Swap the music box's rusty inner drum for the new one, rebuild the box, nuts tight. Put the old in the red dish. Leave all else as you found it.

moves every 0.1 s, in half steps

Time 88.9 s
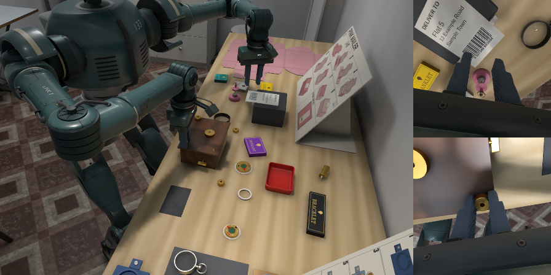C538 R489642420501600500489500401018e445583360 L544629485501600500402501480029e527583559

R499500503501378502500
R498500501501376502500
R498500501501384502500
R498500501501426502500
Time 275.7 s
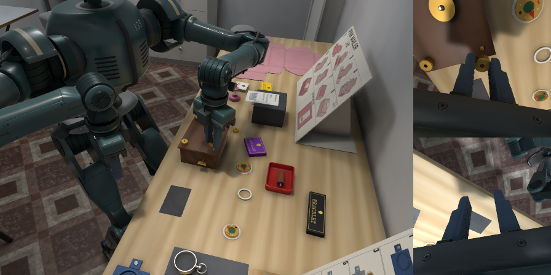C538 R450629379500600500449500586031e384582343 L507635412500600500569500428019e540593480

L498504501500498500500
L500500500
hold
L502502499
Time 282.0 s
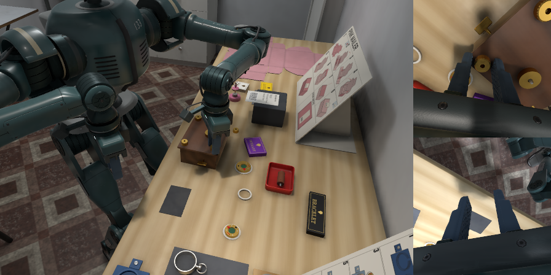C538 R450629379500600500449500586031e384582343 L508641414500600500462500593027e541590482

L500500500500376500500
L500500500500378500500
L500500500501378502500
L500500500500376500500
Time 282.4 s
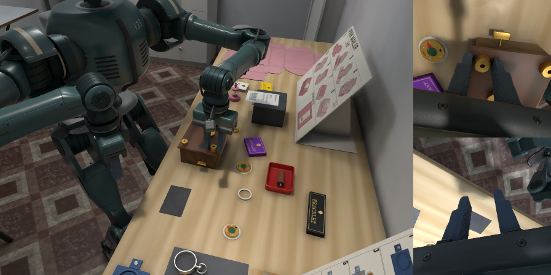C538 R450629379500600500449500586031e384582343 L509641414500600500408500540027e541591482

L500500500500376500500
L500500500500376500500
L500500500500376500500
L500500500500376500500
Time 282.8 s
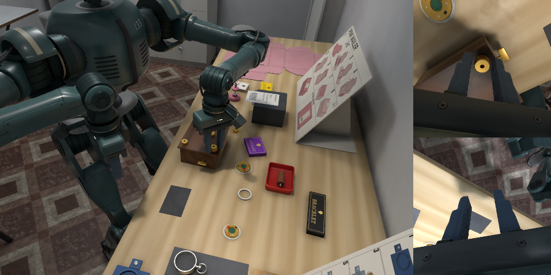C538 R450629379500600500449500586031e384582343 L509641414500600500411500454027e541593482

L498500501500378500500
L500500500500378500500
L500500500500376500500
L500500500501376502500
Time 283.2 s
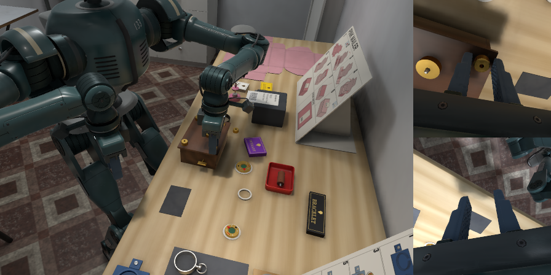C538 R450629379500600500449500586031e384582343 L508641414500600500490500400027e541595482

L500500500501376502500
L500500500500376500500
L500500500500392500482
L500500500500474500500
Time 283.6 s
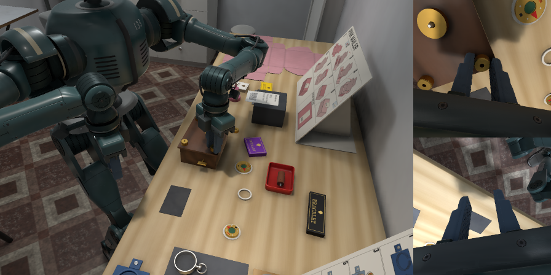C538 R450629379500600500449500586031e384582343 L508641414500600499563500422020e540598482

L500500500500564500500
L500500500500614500500
L500500500500624500500
L500500500499624498500
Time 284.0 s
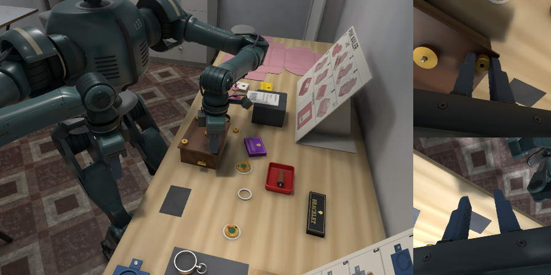C538 R450629379500600500449500586031e384582343 L508641414500600500490500400019e540596482

L499500498499624498500
L499500498500624500500
L499500498500624500500
L499500498500624500500e502486499
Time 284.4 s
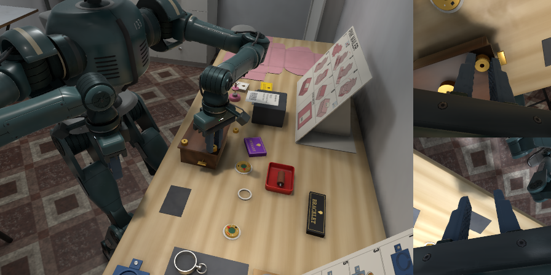C538 R450629379500600500449500586031e384582343 L508641414500600500417500445019e541594482

L499500498498624501500
L499500498498624501500
L499500498497624499500
L499500498500624500500
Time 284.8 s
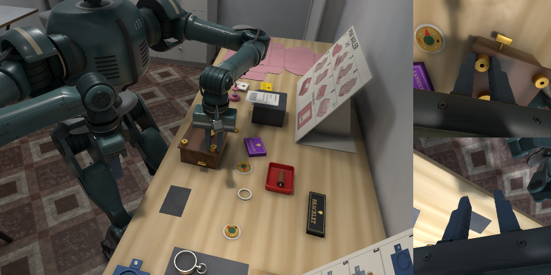C538 R450629379500600500449500586031e384582343 L508641414500600500404500530019e541592482

L499500498500624500500
L499500498498624501500
L499500498498624501500
L499500498498622501500
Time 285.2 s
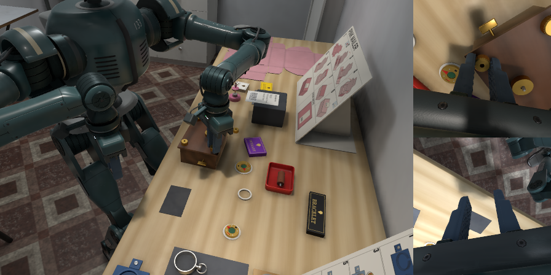C538 R450629379500600500449500586031e384582343 L508641414500600500463500593019e541590482

L499500498499622498500
L499500498497624499500
L499500498498624501500
L499500498500624500500
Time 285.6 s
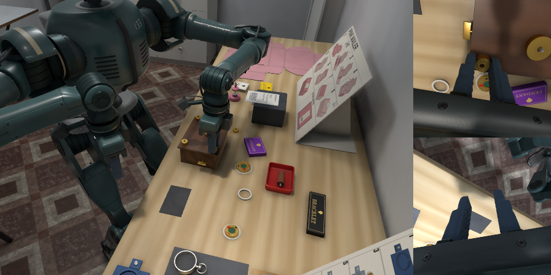C538 R450629379500600500449500586031e384582343 L508641414500600500538500593019e541589482

L499500498500624500500e503486501
L499500498500624500500
L500500500500624500500
L500500500498624501500
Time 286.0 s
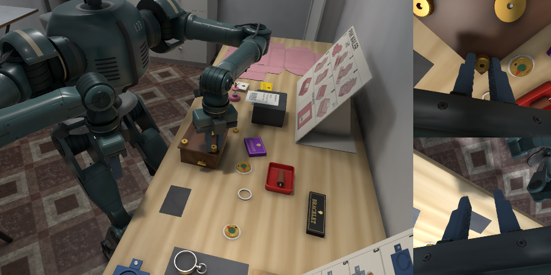C538 R450629379500600500449500586031e384583343 L508641414500600500598500518019e542587482

L500500500498616501500
L500500500500574500500
L500500500500530500500
hold
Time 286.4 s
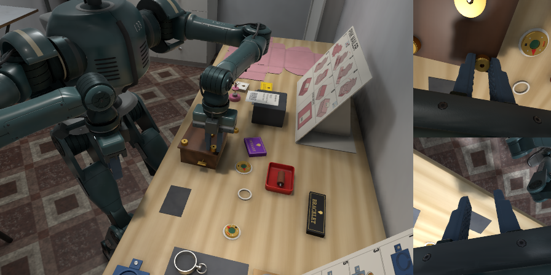C538 R450629379500600500449500586031e384583343 L508641414500600500597500474019e542587482

hold
L500500500500450500510
L500500500500400500508
L500500500500378500500
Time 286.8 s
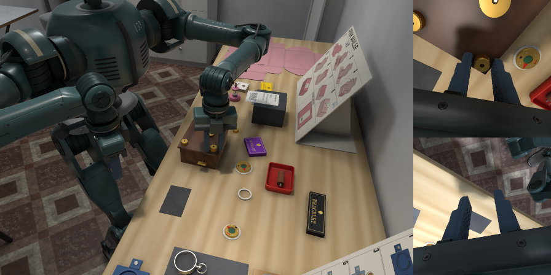C538 R450629379500600500449500586031e384583343 L508641414500600500598500518027e542588482

L500500500500376500500
L500500500500376500500
L500500500500376500500
L500500500501376502500
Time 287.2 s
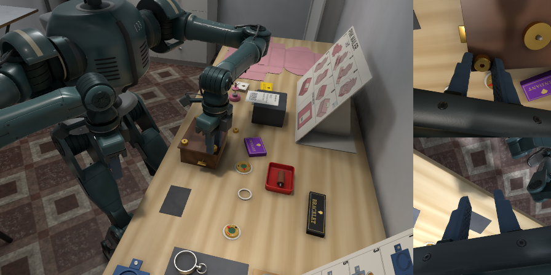C538 R450629379500600500449500586031e384583343 L508641414500600500548500588027e542589482

L500500500501376502500
L500500500500378500500
L500500500500378500500
L500500500500376500500
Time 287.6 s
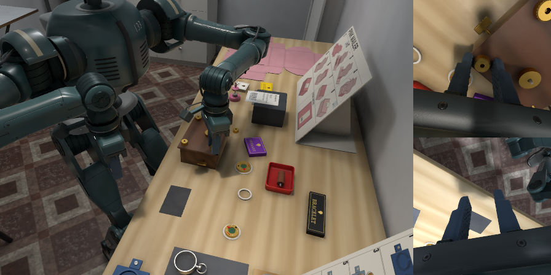C538 R450629379500600500449500586031e384583343 L508641414500600500463500593027e541590482

L500500500500376500500
L500500500500376500500
L500500500500376500500
L500500500500376500500
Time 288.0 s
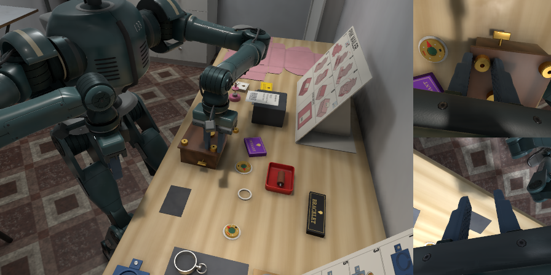C538 R450629379500600500449500586031e384583343 L509641414500600500404500529027e541591482

L500500500500376500500
L500500500500376500500
L500500500500378500500
L500500500500378500500
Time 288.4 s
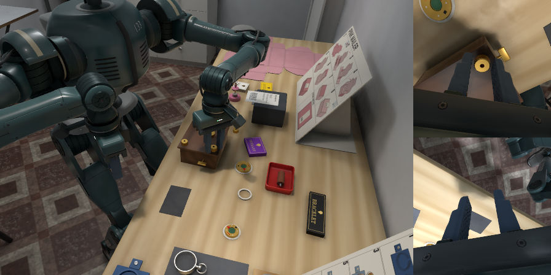C538 R450629379500600500449500586031e384583343 L508641414500600500417500445027e541593482

L500500500500376500500
L499500498500376500500
L499500498498376501500
L500502500500376500500
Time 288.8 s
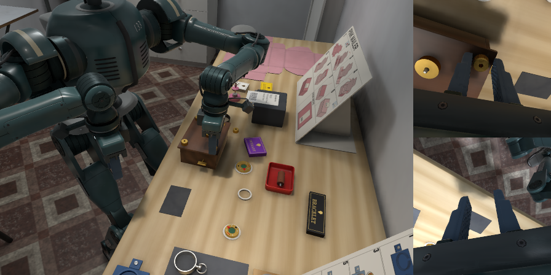C538 R450629379500600500449500586031e384583343 L508641413500600499490499400027e541595482

L501502502501376502500
L500500500501378502500
L500500500500394500482
L500500500500474500500
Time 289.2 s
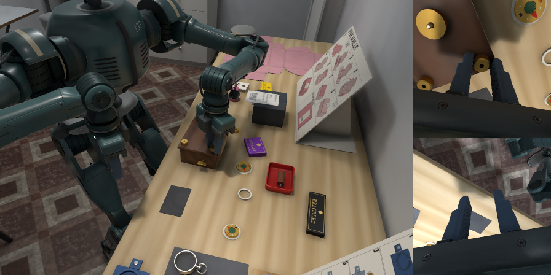C538 R450629379500600500449500586031e384583343 L508642414500600500563500422020e540597482

L500500500500564500500
L500500500500614500500
L500500500499624498500e502484499
L500500500499624498500
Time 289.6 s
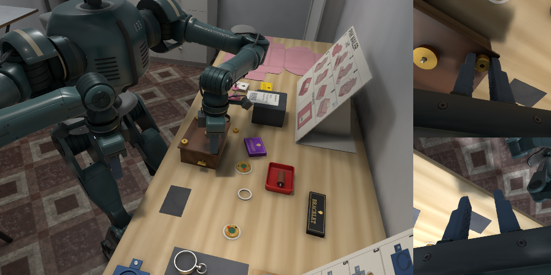C538 R450629379500600500449500586031e384583343 L508642414500600500490500401019e541595482

L500500500500624500500
L500498500500622500500
L500498500500622500500
L499498498500624500500
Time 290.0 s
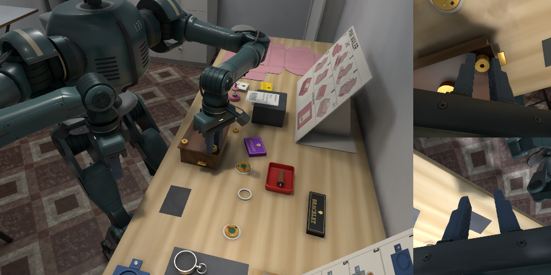C538 R450629379500600500449500586031e384583343 L508642414500600500417500444019e541593482

L499498498500624500500
L499498498498624501500
L499498498498624501500
L499498498497624499500
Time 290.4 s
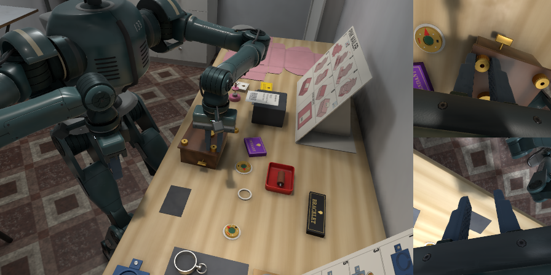C538 R450629379500600500449500586031e384583343 L508642414500600500404500529019e541592482

L499498498497624499500
L500498500500624500500
L500498500500624500500
L500498500500624500500
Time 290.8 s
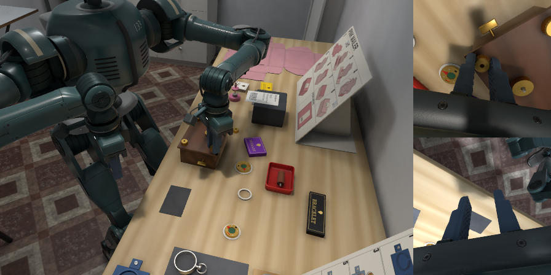C538 R450629379500600500449500586031e384583343 L508642414500600500463500593019e541591482

L500498500500624500500
L500498500499624498500e503484503
L500498500499622498500
L500498500500622500500
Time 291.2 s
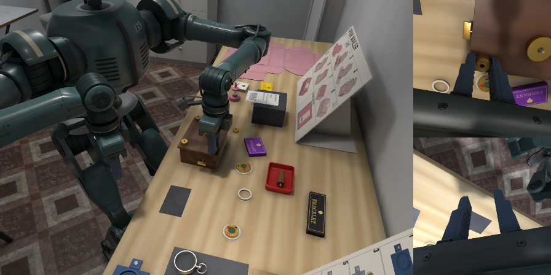C538 R450629379500600500449500586031e384583343 L508642414500600500548500588019e542588482

L500498500500624500500
L500498500500624500500
L500498500500624500500
L500498500500624500500
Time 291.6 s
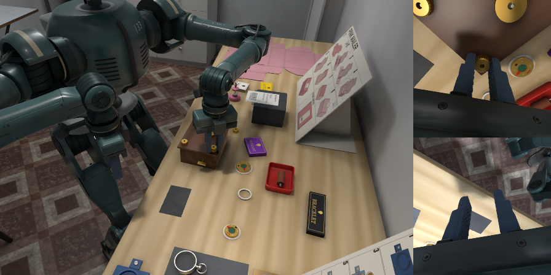C538 R450629379500600500449500586031e384583343 L508642414500600500598500518019e542588482

L500498500500616500500
L500498500500574500500
L500498500500530500500
hold
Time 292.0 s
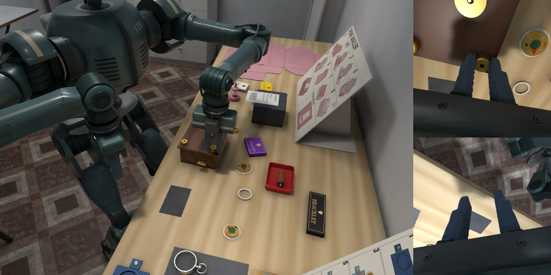C538 R450629379500600500449500586031e384583343 L508642414500600500597500474019e542588482

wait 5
L500496500
hold
hold
L500496500500450500510
L500496500500402500508
L500498500500378500500
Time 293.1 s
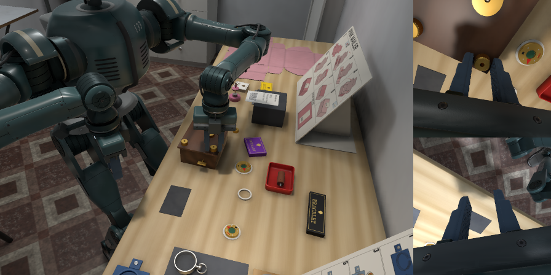C538 R450629379500600500449500586031e384583343 L508641414500600499600500497025e542588482

L500502500500376500500
L500502500501376502500
L500500500501378502500
L501500502501376502500
